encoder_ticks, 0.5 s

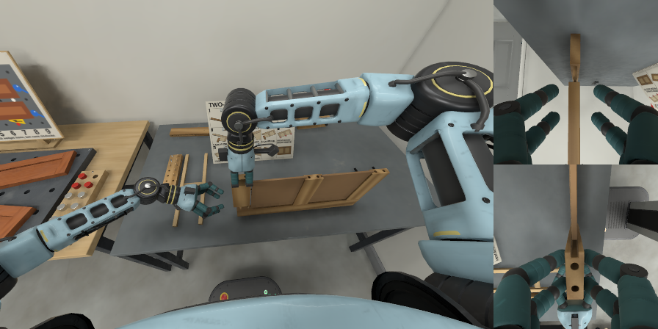R joints 106 23 -101 107 -76 80 81, 398 -19 264, -2 2 -100, -100 1 2, 12, tips 19 -15 130, 19 13 130, -19 13 131, -19 -15 131. L joints 39 58 -70 105 -57 42 8, 401 66 132, 0 -88 -48, 100 0 0, 38, tips 19 27 131, 19 -27 131, -19 -27 131, -19 27 131. Torso joints 772. Base. Camera 130 -7 666, 62 -7 -78, -10 -99 0
3250,2311,895,3260,1179,2959,2972,12,19,-15,130,19,13,130,-19,13,131,-19,-15,131,2496,2705,1254,3243,1401,2522,2141,38,19,27,131,19,-27,131,-19,-27,131,-19,27,131,772,0,0,2048

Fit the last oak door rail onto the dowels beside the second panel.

3251,2335,893,3280,1170,2953,2968,0,19,9,117,19,-25,103,-19,-27,101,-19,25,103,2496,2704,1253,3244,1400,2521,2142,38,19,27,131,19,-27,131,-19,-27,132,-19,27,131,772,0,0,2048
